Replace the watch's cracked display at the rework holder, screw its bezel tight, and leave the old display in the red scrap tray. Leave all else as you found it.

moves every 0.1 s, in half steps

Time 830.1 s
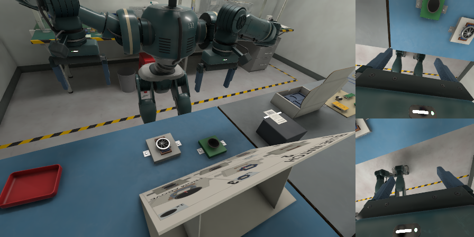C543 R433578362500600501407500463110e380528415 L537579375500600500407499463110e590543425

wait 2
R497500501
R493500500500502500500
R487500501500504500500
R482500503499506497500e490508512
R479502503499508497500e488510516
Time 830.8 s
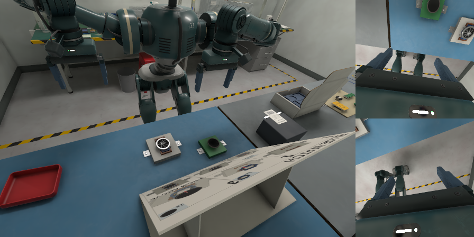C543 R431578363501600501406501466110e379530417 L537579375500600500407499463110e590543425

R478502505499508497500e486514517
R475504505499508497500e485518516
R472506506499508497500e485520516
R474508507502510497500
R477510507502510497500
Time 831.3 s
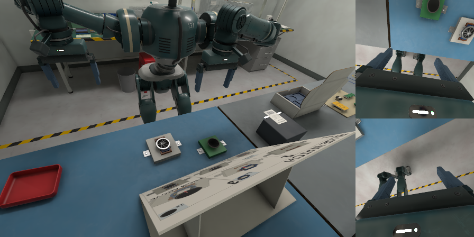C543 R424580364504600501404504473110e374535421 L537579375500600500407499463110e590543425

R480512506502508494500
R483514508502506494500e484540511
R486516507503506495500e487540506
R491518506503504495500e490540501
R497518505503502495500e492542497
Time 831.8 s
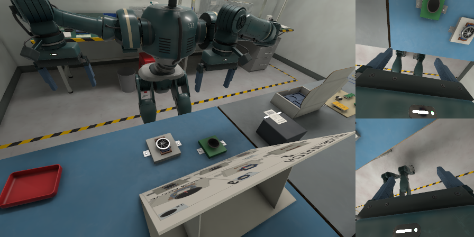C543 R420584366510600502403510479110e371545423 L537579375500600500407499463110e590543425

R503518502502500497500e495540492
R507516500502498497500e497542486
R512514500502496497500e500540481
R517512499501496498500e504530479
R519510496502494501500e508526477
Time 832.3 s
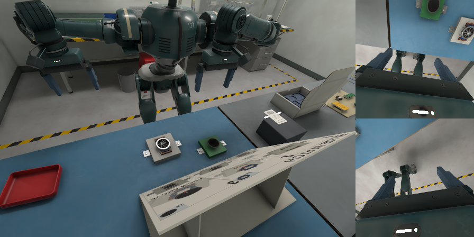C543 R423588366513599504404513477110e370555420 L537579375500600500407499463110e590543425

R520506494502492501500e508520472
R520504494499492502500e510516473
R520500494498494503500e512514474
R519498496498494506500e513512473
R519494493497492505500e514510471
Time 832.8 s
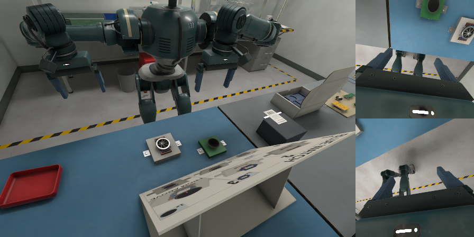C543 R428588365509599504405510471110e373560412 L537579375500600500407499463110e590542425

R518494495497492505500e511498479 Le499500502
R515494495497494508500e510492480 Le499500502
R513490494497494508500e512492481
R513488494496494507500e512492481
R510492495497496505500e510492488
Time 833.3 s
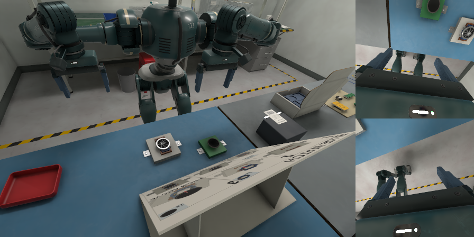C543 R432586363503600502406504465110e376559407 L537579375500600500407499463110e590542425

R507494497497498505500e508494491
R504494498498498503500e504496493
Re505496496
R501498498499500502500
hold
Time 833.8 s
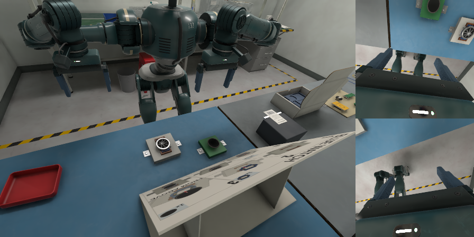C543 R433585362500600500407500463110e378558405 L537579375500600500407499463110e590542425

hold
hold
B501499500
B505494502
B512486505
B519479508
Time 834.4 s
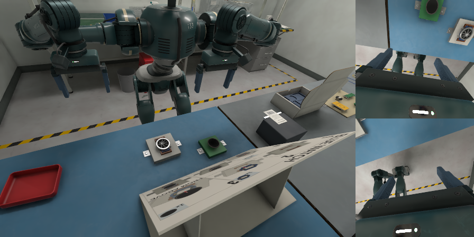C543 R433584359500600499407500463110e376558401 L536579373499600499407499462110e589542423

B524473510
B526469511
B527468511
B526470511
B523474510
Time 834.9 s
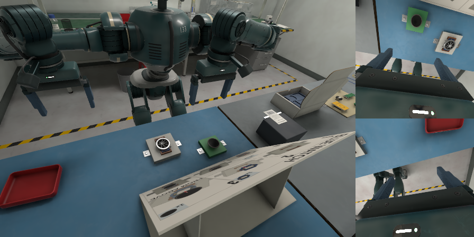C543 R428585338500600500409500459110e370558378 L530579355500600500409500459110e581542408

B519479508
B512486505
B505494502
hold
hold
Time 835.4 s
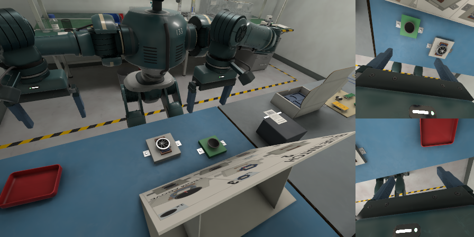C543 R426585329500600500409500458110e368558368 L529579348500600500410500457110e578542402

hold
hold
hold
L489506495500516500460e492492497
L475514491501532498460e480488490
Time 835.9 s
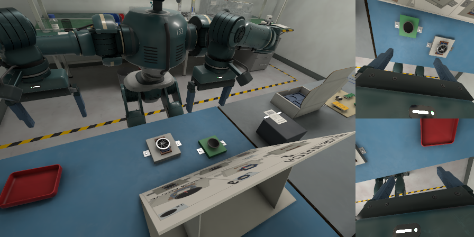C543 R426585329500600500409500458110e368558368 L527580348500600500406500465102e578542402

L454524483501536498460e465496477
L437532476500536500466e452508467
L428540471500538500500
L422544469500538500500
L422550469499536502500
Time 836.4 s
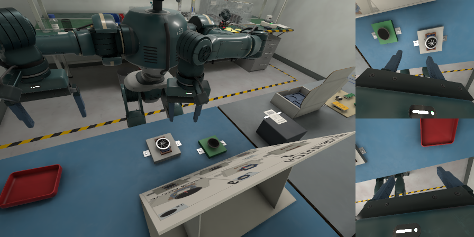C543 R426585329500600500409500458110e368558368 L509590341500600500400500499064e564544393

L426556471499536502500
L439560477500536500500
L453562481500536500500
L470552488499536502500
L487536494499534502500
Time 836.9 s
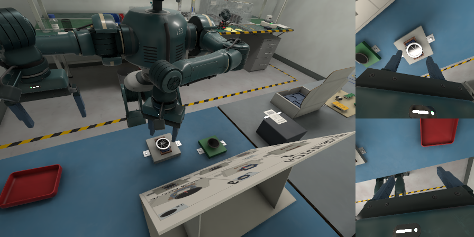C543 R426585329500600500409500458110e368558368 L496605336500600500405500532064e551553387

L497516498499522502500
hold
L500500500
hold
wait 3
L503512499500512500500
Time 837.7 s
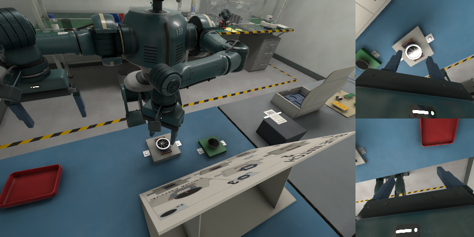C543 R426585329500600500409500458110e368558368 L496606336499600500408499539064e550554387

L506522499500524500500
L504528498500528500500
L501526498498526499500
L500520500500516500500
L499512502
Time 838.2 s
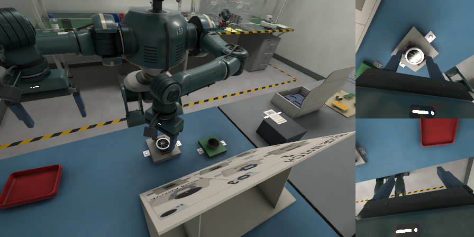C543 R426585329500600500409500458110e368558368 L497613335500600500418500557064e551557387

L500506500500500500500
hold
hold
L500500500500500500466
hold
hold
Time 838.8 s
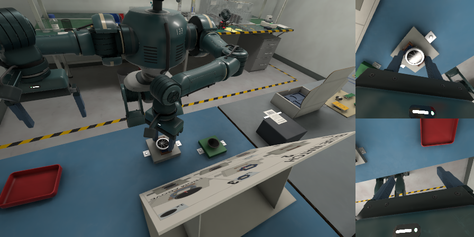C543 R426585329500600500409500458110e368558368 L497613335500600500418500557052e551558387

hold
hold
hold
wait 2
L500500500500476500500
L500500500500450500500
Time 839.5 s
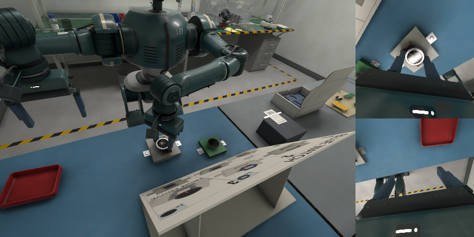C543 R426585329500600500409500458110e368558368 L497613335500600500411500547048e551558387

L500500500500422500500
L500500500500400500500
L500500500500390500500
L500500500500388500500
L500500500500390500500
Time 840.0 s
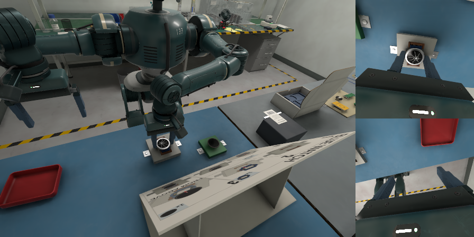C543 R426585329500600500409500458110e368558368 L497613335500600500410500456048e551557387

L500500500501390498500
L500500500501388498500
L500500500498388499500
L500500500498388499500
L500500500500388500500
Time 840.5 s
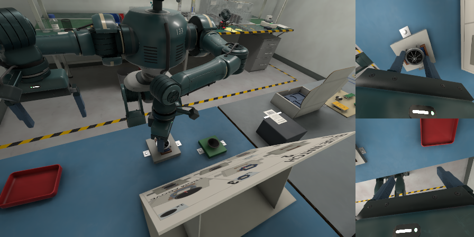C543 R426585329500600500409500458110e368558368 L497613335500600500492500400048e551556387

L500500500500390500500
L500500500500390500500
L500500500500388500500
L500500500500388500500
L500502500498390499500
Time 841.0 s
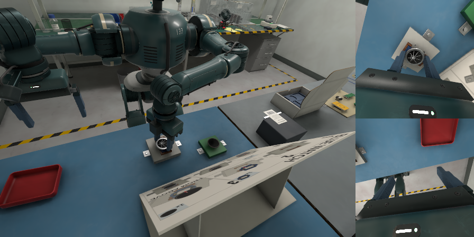C543 R426585329500600500409500458110e368558368 L497613336500600500581500442048e551555387

L500502500499390497500
L500500500501388498500
L500500500500388500500
L500502500500390500500e499488502
L500500500500390500500
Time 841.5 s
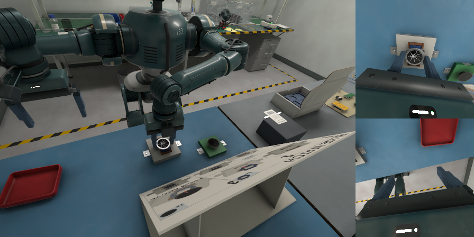C543 R426585329500600500409500458110e368558368 L497613336500600500592500540048e551553387

L500500500500388500500
L500502500500388500500
L500502500501388498500
L500502500501390498500
L500502500500390500500
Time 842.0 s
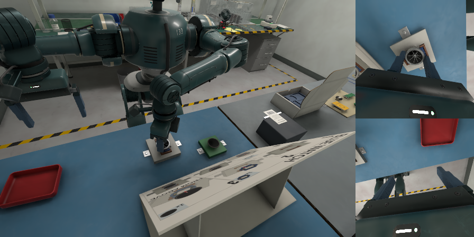C543 R426585329500600500409500458110e368558368 L497613335500600500512500599048e550550387

L500502500500394500500
L500502500501420498500
L502502501501450498510
L502502501500476500500
L501500498500492500500
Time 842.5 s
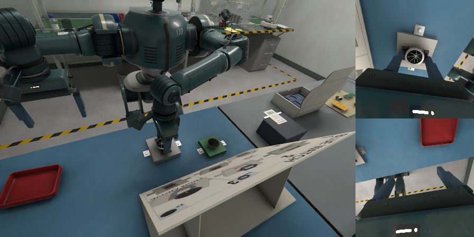C543 R426585329500600500409500458110e368558368 L497613336500600500460500592058e550549388

hold
L498500499500506500500
L500500500500540500500
L500500500500576500500
L500500500500592500500
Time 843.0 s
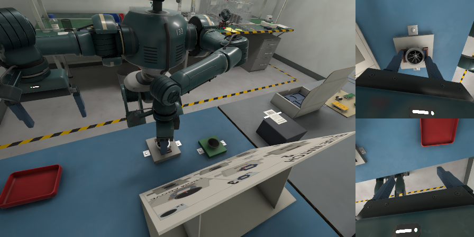C543 R426585329500600500409500458110e368558368 L497613335500600500496500600058e549549388

L500500500500596500500
L500500500500600500500
L500500500502600501500
L500500500502598501500
L500500500499598502500
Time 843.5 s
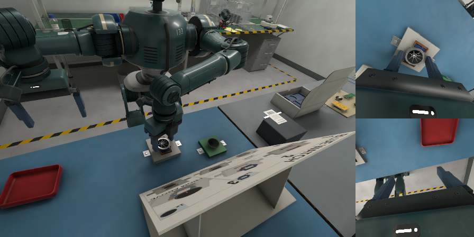C543 R426585329500600500409500458110e368558368 L497613335500600500577500564058e550552387

L500500500499600502500
L500500500500600500500
L500500500500600500500
L500500500500600500500
L500500500500600500500
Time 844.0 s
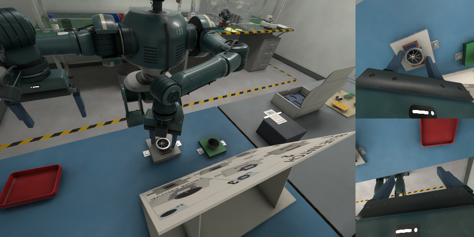C543 R426585329500600500409500458110e368558368 L497613335500600500597500476058e551553387

L500500500500600500500
L500500500500598500500
L500500500502598501500
L499500502502600501500
L500500500500600500500
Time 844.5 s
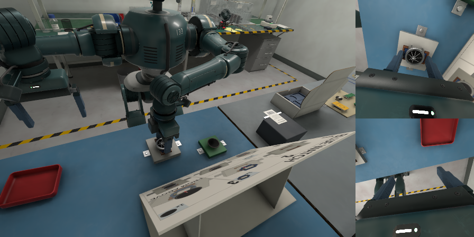C543 R426585329500600500409500458110e368558368 L497613336500600500539500408058e551555387

L500500500500598500500
L500500500500596500500
L500500500500582500500
L500500500500562500500
L500500500502534501500
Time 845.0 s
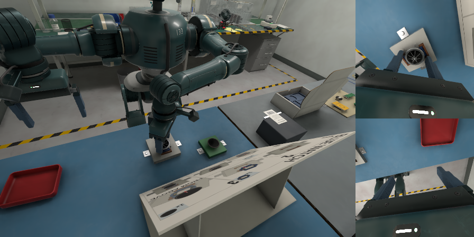C543 R426585329500600500409500458110e368558368 L497613335500600500468500405058e551556387

hold
hold
L500500500500500500472
hold
hold
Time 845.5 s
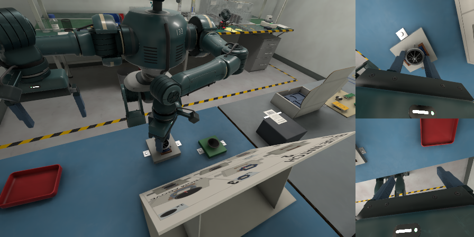C543 R426585329500600500409500458110e368558368 L497613335500600500466500406049e551556387

hold
hold
hold
L500500500500476500500
L500500500500450500500
L500500500498424499500
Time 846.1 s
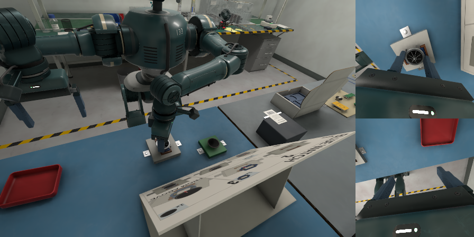C543 R426585329500600500409500458110e368558368 L497613335500600500490500400048e551556387

L500500500498406499500
L500500500500396500500
L500500500500394500500
L500500500498394499500
L500500500498394499500
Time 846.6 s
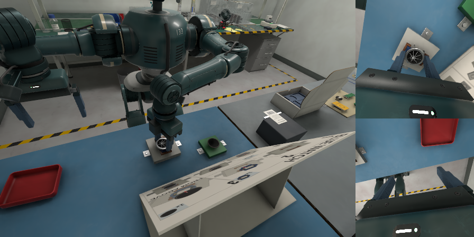C543 R426585329500600500409500458110e368558368 L497613336500600500576500435048e551555387

L500500500500394500500
L500500500500394500500
L500500500501394498500
L500500500501394498500
L500502500500394500500
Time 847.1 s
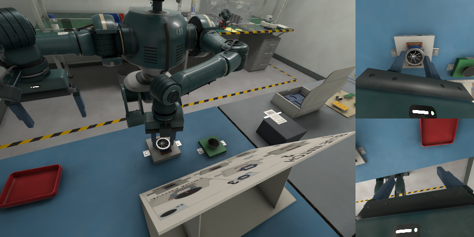C543 R426585329500600500409500458110e368558368 L497613335500600500596500528048e550553387

L500502500498396499500
L500502500500394500500
L500502500501394498500
L502502501501394498500
L502502501501394498500
